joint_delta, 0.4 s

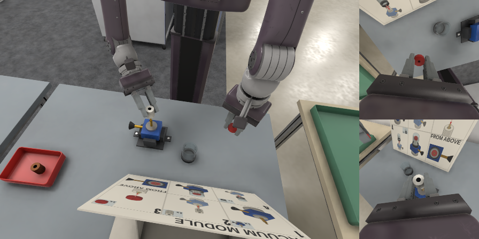R joints -11 35 83 49 134 45 12, 486 13 984, 53 63 -57, 76 -65 0, 27. L joints 11 44 30 80 1 26 147, 479 267 1016, 0 -1 -100, -37 -93 1, 26. Torso joints 915. Base. Camera 806 182 1449, -56 -13 -82, -30 95 6

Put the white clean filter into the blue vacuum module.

R496561486459511503491494 L500500500500501500499474 B500500500
